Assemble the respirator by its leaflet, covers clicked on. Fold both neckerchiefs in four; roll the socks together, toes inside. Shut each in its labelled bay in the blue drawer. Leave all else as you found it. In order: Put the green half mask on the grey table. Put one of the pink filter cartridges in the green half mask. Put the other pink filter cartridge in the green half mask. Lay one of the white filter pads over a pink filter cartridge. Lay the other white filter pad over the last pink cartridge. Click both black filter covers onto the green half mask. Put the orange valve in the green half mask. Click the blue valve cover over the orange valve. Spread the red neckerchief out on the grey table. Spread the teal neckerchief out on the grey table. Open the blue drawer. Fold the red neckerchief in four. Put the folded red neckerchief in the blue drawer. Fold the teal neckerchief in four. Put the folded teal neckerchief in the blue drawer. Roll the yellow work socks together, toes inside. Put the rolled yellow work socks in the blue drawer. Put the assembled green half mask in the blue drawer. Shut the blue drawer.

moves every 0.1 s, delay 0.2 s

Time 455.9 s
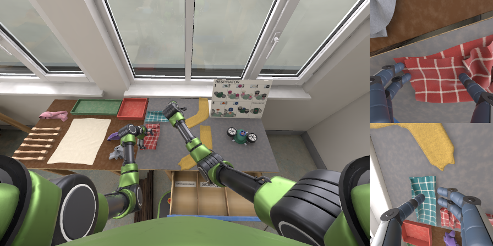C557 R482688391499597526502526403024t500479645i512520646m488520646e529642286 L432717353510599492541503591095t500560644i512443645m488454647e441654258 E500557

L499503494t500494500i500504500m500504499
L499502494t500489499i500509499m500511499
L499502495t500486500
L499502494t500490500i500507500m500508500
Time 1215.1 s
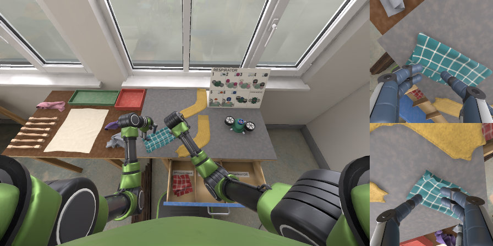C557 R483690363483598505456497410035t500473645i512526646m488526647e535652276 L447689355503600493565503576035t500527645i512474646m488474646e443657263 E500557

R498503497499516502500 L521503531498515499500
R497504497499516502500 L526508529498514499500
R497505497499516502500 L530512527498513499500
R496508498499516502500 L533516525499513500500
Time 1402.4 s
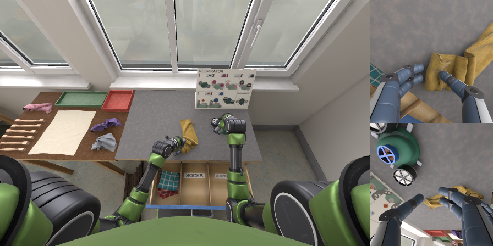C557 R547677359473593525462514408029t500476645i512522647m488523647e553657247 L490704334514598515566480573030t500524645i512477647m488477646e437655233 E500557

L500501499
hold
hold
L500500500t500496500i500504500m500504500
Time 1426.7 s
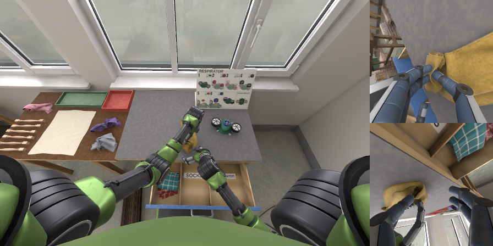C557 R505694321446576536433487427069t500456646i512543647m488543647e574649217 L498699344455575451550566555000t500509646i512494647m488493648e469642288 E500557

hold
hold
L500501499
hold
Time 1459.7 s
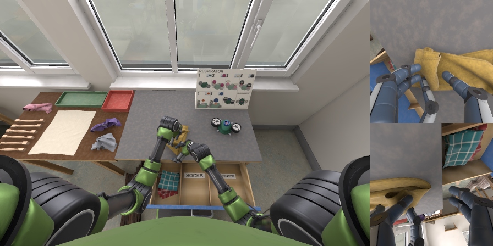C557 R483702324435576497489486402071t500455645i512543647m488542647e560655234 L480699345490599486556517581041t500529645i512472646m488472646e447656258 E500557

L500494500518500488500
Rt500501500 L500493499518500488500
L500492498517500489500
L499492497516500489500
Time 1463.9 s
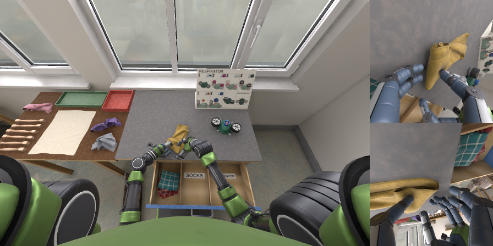C557 R487702330435576497488486402070t500456646i512543647m488542647e558656236 L473700332543577547552436557032t500525645i512476646m488476646e445650212 E500557

L500500500
L500503502501500499500
Rt500499500 L500505504502500499500
L501506506
L503505507
L504503508
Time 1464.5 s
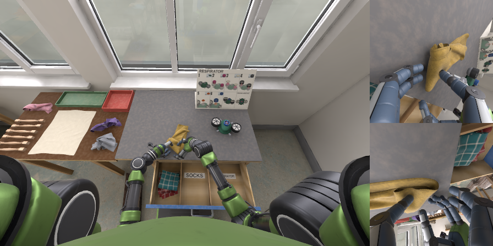C557 R486702330435576497488486402070t500456646i512543647m488542647e558656236 L473701334544576548551435556032t500525645i512476646m488476646e445650213 E500557

Rt500499499 L506501509
L507499511
L507499510
L506500510
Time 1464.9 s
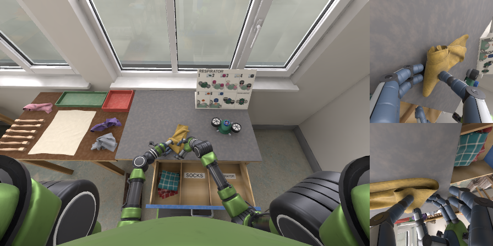C557 R487702330435576497488486402070t500456645i512543647m488542647e558656236 L476702337544575549551434555032t500525645i512476646m488476646e443651216 E500557

L506500508
hold
hold
hold
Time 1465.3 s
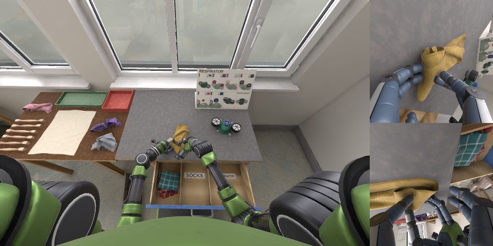C557 R487702330435576497488486402070t500456645i512543647m488542647e558656236 L477702340544576548551434555032t500525645i512476646m488476646e442652219 E500557

Rt500499501 L500500500
L501500502500500499500t500496500i500504500m500504500
L502501503
L502502503t500496500i500504500m500504500
L502502502501500498500t500496500i500504500m500504500
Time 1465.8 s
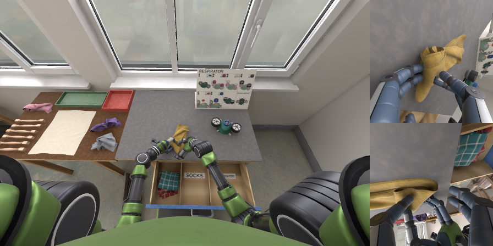C557 R487702330435576497488486402070t500455646i512543647m488542647e558656236 L477702340545575548551434556027t500522645i512478646m488478646e442652220 E500557

L502502501503500497500t500496500i500504500m500504500
Rt500501500 L501501500504500497500t500496500i500504500m500504500
L500501500504500497500t500496500i500504500m500504500
L499501499503500497500t500496500i500504500m500504500
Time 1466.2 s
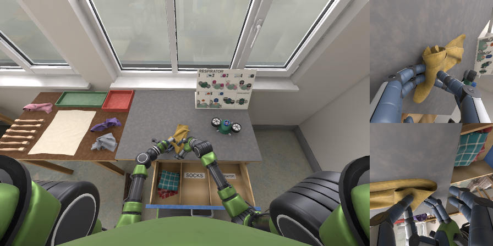C557 R487702330435576497488486402070t500455646i512543647m488542647e558656236 L478703341547572551549431554018t500518645i512483646m488482646e442653220 E500557

L499501499t500496500i500504500m500505500
L499500498502500498500t500496500i500505500m500505500
Lt500495500i500505500m500505500
Lt500495500i500505500m500506500
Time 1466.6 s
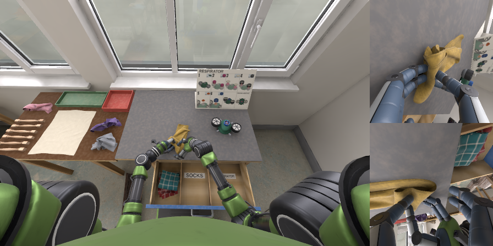C557 R487702330435576497488486402070t500456646i512543647m488542647e558656236 L478703341548570552547429552012t500515646i512486647m488485647e443653220 E500557

Lt500494500i500506500m500506500
Rt500500499 Lt500498499i500506499m500507499
Li500507499m500508499
Li500508499m500504499
hold
Lt500497499i500508499
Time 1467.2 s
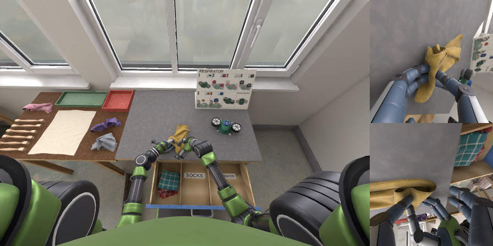C557 R487702330435576497488486402070t500456645i512543647m488542647e558656236 L478703341549569553547428551009t500516647i512491648m488489648e443652220 E500557

Rt500500501 Lt500494498i500505498m500506498
Lt500488495i500510495m500511495
Lt500482492i500514493m500516493
Lt500480491i500515492m500516493
hold
R500500499t500501500
R501497498
R502494497
R506489496
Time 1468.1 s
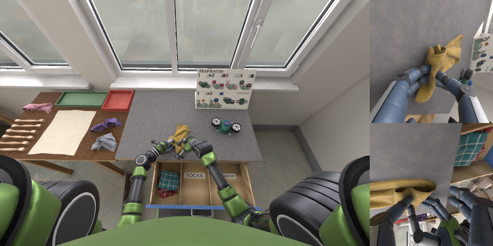C557 R487701330435576497488486402070t500456646i512543647m488542647e558656236 L478703341549570553547428551006t500515646i512493647m488491647e443652219 E500557

R509486495
R514483494
R517484492
R514488494
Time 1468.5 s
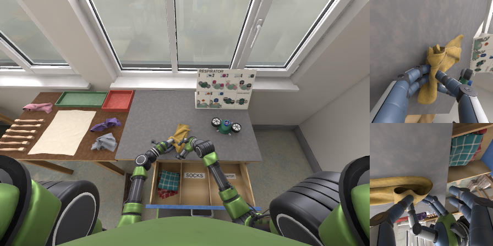C557 R489697328435576497488486402069t500456646i512543647m488542647e559655234 L478703341549569553547428551006t500515646i512492648m488492647e443652219 E500557

hold
hold
hold
R500500499
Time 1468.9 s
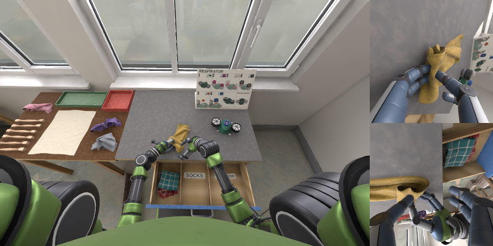C557 R493694327435576497488486402069t500456646i512543647m488542647e559655231 L478703341549569553547428551006t500515646i512492648m488492647e443652220 E500557

hold
hold
hold
R501500499
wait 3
R501499498 L498498497498500502500
R502498497500499499500 L496495495496500504500
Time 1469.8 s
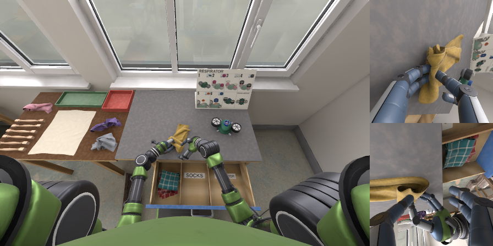C557 R493695327435576497488486402069t500456646i512543647m488542647e559655231 L478703341549569553547428551006t500515646i512492648m488492647e443652219 E500557

R503498497 L494493493494499506500
R503498498 L492493491493499508500
R503498498 L491493489491498509500
R502498498 L489493488489498511500
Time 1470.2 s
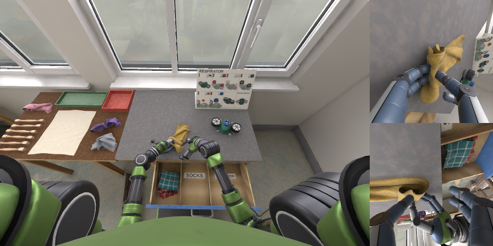C557 R494694326435576496489486402069t500456646i512543647m488542647e560655230 L476702339545574550550433555006t500514646i512492648m488492647e443652218 E500557

R502498498 L489493488486497512500
R502498499 L489493488485497513500
L490493490484497514500t500482492
R502498500 L492493493483497514500
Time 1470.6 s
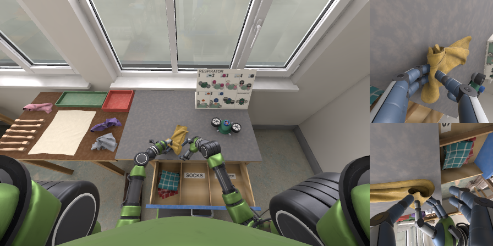C557 R495694326435576496489486402069t500456646i512543647m488542647e560655230 L472700335534585539556448564005t500514645i512492648m488491647e442651216 E500557

L495493495482496515500
R502499500 L497494498481496515500
L499494501480496516500
R501499500 L502494506480497516500
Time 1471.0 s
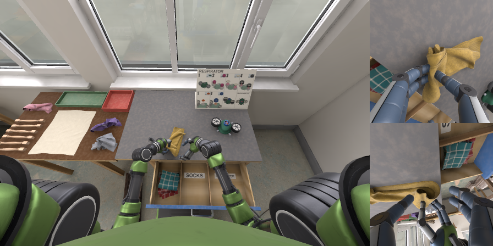C557 R495693326435576496489486402069t500456646i512543647m488542647e559655230 L470698332518596522560471574005t500513645i512491648m488491647e440653222 E500557

R501499501 L504494510480497516500
L506495513480497515500
R500499501 L507496514480496514500
R500499501 L508498515481496514500
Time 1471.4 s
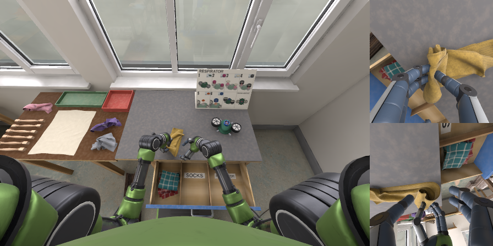C557 R495693326435576496489486402069t500456646i512543647m488542647e559655230 L470697334499600500560501580005t500513645i512491648m488491648e441656240 E500557

R499499502 L508499516481497513500
R499499502 L509500517482497513500
R499499502 L508500517482497512500
R499499502 L508501517483497512500
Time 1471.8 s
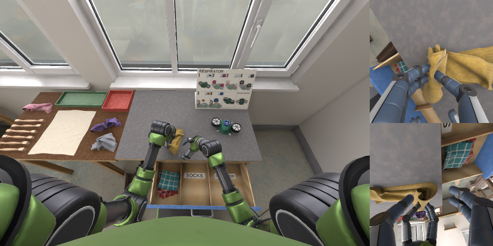C557 R495693327435576496489486402069t500456646i512543647m488542647e559655231 L472697339482595474553531579004t500512645i512491648m488491648e447656259 E500557

R499499502 L508502516483497511500
R498499503 L508503515483498511500
R498499503 L507504513484499510500
R498500503 L506505512485499510500i500517492
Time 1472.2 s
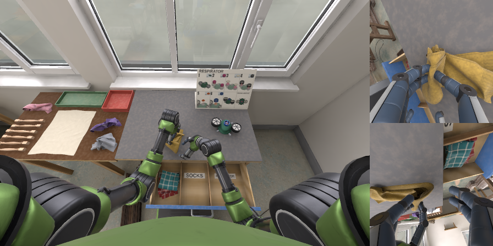C557 R495693328435576496489486402069t500456646i512543647m488542647e559655231 L475697344471584455545554571004t500512644i512491648m488491648e454651276 E500557

R498500503 L505505510487499508500
R498500503 L504505507489499507500
L503503504493500504500
hold
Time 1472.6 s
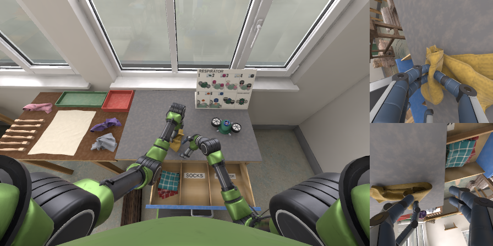C557 R494693329435576496489486402069t500456646i512543647m488542647e558655233 L476699348464573442539568562004t500512644i512491648m488491648e459645289 E500557

R499499499
hold
hold
hold
